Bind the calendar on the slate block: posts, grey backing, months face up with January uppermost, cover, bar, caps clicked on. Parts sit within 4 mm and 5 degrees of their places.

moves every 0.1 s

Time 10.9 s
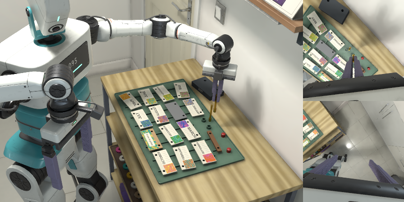C538 R451692420500600500460500409128e376634416 L567752573501600503596500471007e507692618

L500483541500508500500
L500494554500510500500
L500503561500511501500
L500509564500512501500
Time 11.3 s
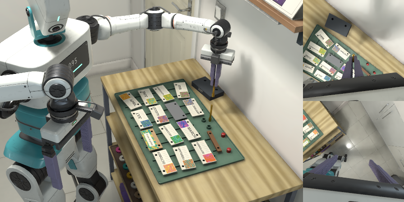C538 R451692420500600500460500409128e376634416 L566748595501600503591500458007e501689630

L501512564501512500500
L500515563501512499500
L500517562501512499500
L500518562500511500500
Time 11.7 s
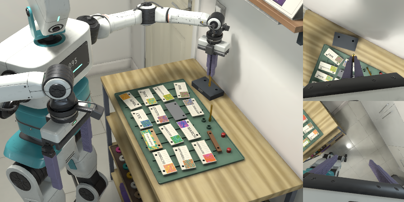C538 R451692420500600500460500409128e376635416 L566754623502600503582500442007e492689641

L500519561500511500500
L500520556501511500500
L500519548501509500500
L501514534501507499500
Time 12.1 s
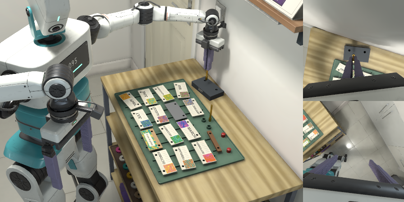C538 R451692420500600500460500409128e376635416 L566763647502600502572500431007e490690643

L501509520501504499500
L500506509501502500500
L500505502
L500504499
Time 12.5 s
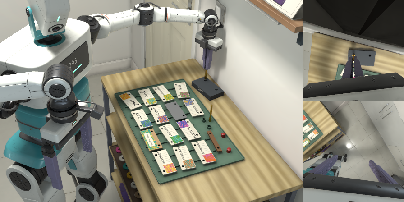C538 R451692420500600500460500409128e376634416 L566766653503600503569500428007e490691643

L500503500
hold
L500501500
hold
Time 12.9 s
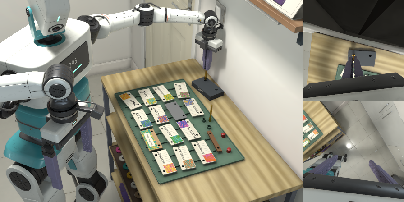C538 R451692420500600500460500409128e376634416 L566767653503600503569500428007e490691643

L500500499
hold
hold
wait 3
L500500501
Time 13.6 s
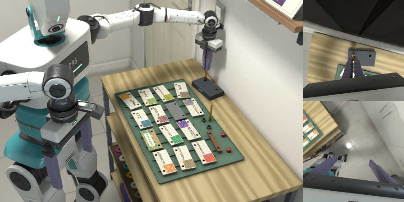C538 R451692420500600500460500409128e376634416 L566767653503600503569500428007e490691643

hold
hold
hold
L499500499
L499502499
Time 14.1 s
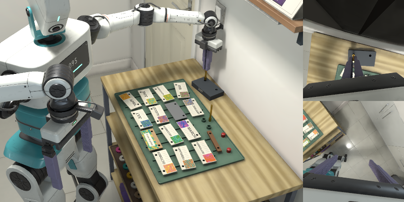C538 R451692420500600500460500409128e376634416 L566767653503600503569500428007e490691643

L500504499
L500506499499500500500
L500506500
L500505500
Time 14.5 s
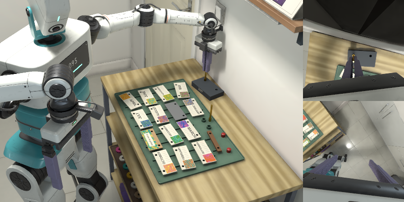C538 R451692420500600500460500409128e376634416 L566770653503600502569499428007e490692642

L500505500
L500505500
L500505500
L500505500
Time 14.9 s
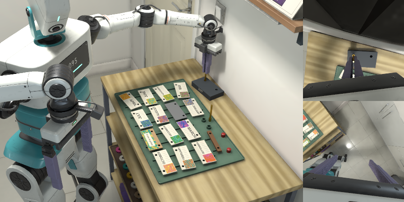C538 R451692420500600500460500409128e376634416 L566772653503600502569500428007e490693642

L500504500
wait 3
L500499500500500500526
hold
hold
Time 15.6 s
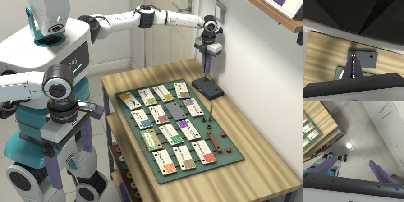C538 R451692420500600500460500409128e376634416 L566773653503600502569500428007e491693642

hold
hold
hold
hold
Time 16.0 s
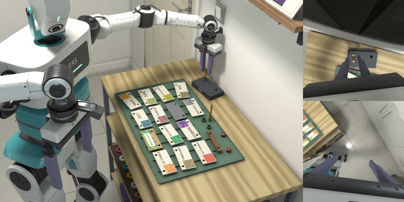C538 R451692420500600500460500409128e376634416 L566773653503600502569500428033e490693642

hold
hold
hold
hold
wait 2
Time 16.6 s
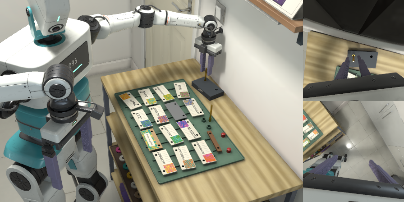C538 R451692420500600500460500409128e376634416 L566773653503600502569500428033e490693642

L500493500
L500484500
L500475496500501500500
L499470489500504500500
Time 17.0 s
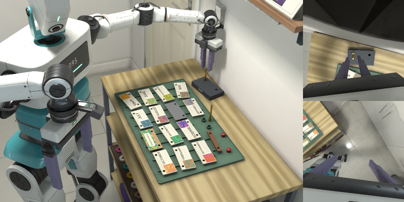C538 R451692420500600500460500409128e376634416 L566765651503600502568500427033e490691643

L499474471500509500500
L499482454500515500500
L499490441500518501500
L498497436500520501497
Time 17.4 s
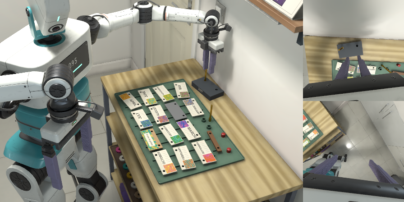C538 R450692420500600500460500409128e376634416 L565757630503600502550500413033e489689644

L497502435500521500500
L497504436499521500500
L498506435499520500500e517504481
L498508436500520500500
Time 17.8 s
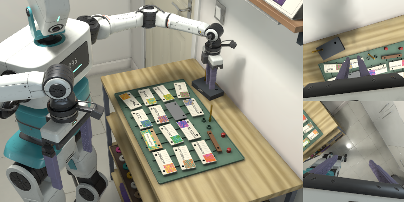C538 R451692420500600500460500409128e376635416 L565760602504600501520500402030e495691638

L498508441500519500500
L498509450499516500500
L499508465499511500500
L499507479500506500500
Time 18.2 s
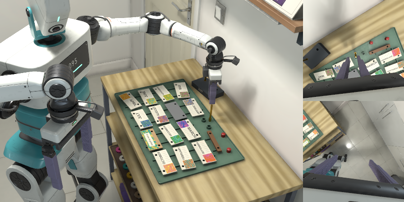C538 R451692420500600500460500409128e376635416 L564763583504600500499500400030e501694628

L500504491500503500500
hold
hold
hold
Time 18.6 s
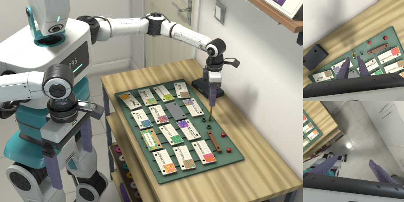C538 R451692420500600500460500409128e376635416 L564764582504600500498500400030e502695627

L500504500
L500509499
L500516499
L501521500
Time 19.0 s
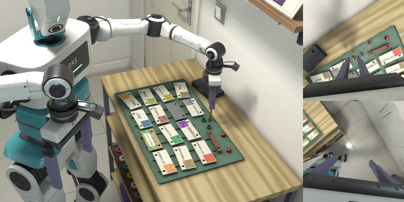C538 R451692420500600500460500409128e376635416 L564769581503600500498500400030e502696627

L501518500
L500512500
L500506500
L500503500
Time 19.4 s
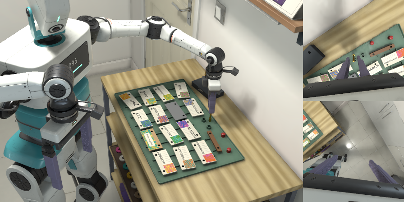C538 R451692420500600500460500409128e376635416 L564774581504600500498500400030e502698626

hold
L500500500
L500499500500500500471
hold
L500500500
hold
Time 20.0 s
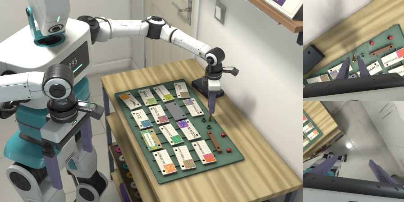C538 R451692420500600500460500409128e376635416 L564774581504600500498500400024e502698626

hold
hold
hold
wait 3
L500494500
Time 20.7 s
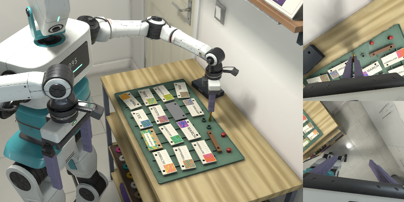C538 R451692420500600500460500409128e376635416 L564774581504600500498500400007e502698626

L500487501
L502480505499498500500
L504478513500496500500
L508481530500491500500
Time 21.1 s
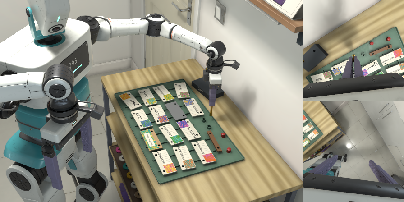C538 R451692420500600500460500409128e376635416 L565766584504600500501500400007e501695628

L512487545500487501500
L514493554500485501500
L515496557500484500500
L516499558500483499500
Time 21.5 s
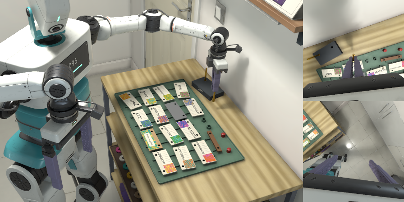C538 R451692420500600500460500409128e376635416 L571762606502600500522499403007e499693633

L516502557501483499500
L514504552501485499500
L512504544501488500500
L508504530501491500500
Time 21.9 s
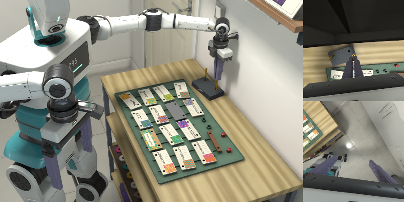C538 R451692420500600500460500409128e376635416 L576764629503600500544499410007e500692631

L505505517501495499500
L503506508501498499500
L501506502
L500504499
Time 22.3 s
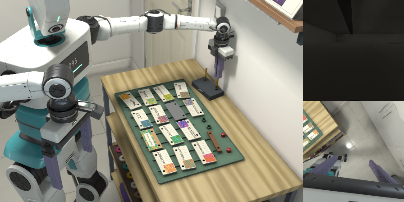C538 R451692420500600500460500409128e376635416 L578766634503600501548500412007e501693629

L500503499
hold
L500501500
hold
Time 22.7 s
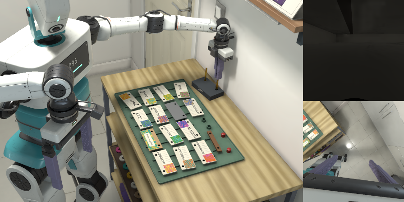C538 R451692420500600500460500409128e376635416 L578767634503600501548500412007e501693629

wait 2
L500501499
L500503499
L500504500
L500505500
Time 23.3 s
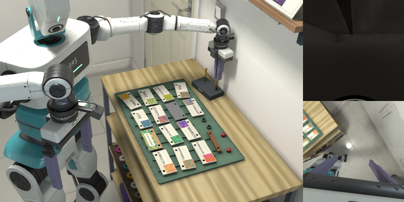C538 R451692420500600500460500409128e376635416 L578768634503600501548500412007e501694629

L500505500
L500505500
L500505500500500501500
L500506500
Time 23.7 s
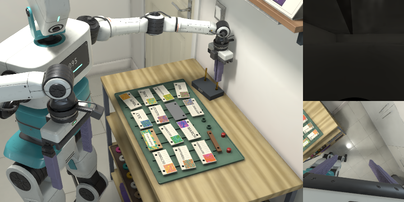C538 R451692420500600500460500409128e376635416 L578770634503600501548500412007e501695628

L500505500
L500505500
L500503500
hold
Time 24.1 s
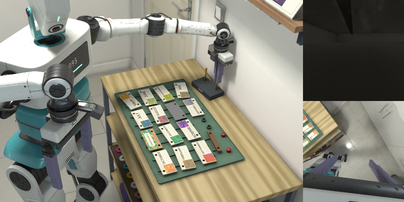C538 R451692420500600500460500409128e376635416 L578772634502600501548500412007e502695627

hold
L500500500500500500525
hold
hold
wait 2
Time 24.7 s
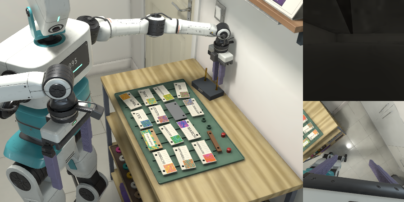C538 R451692420500600500460500409128e376635416 L578773634502600501548500412032e502695627

hold
hold
hold
hold
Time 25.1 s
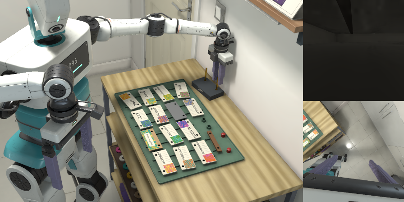C538 R451692420500600500460500409128e376635416 L578773634502600501548500412032e502695627

hold
hold
L500494500
L498488500500499500500
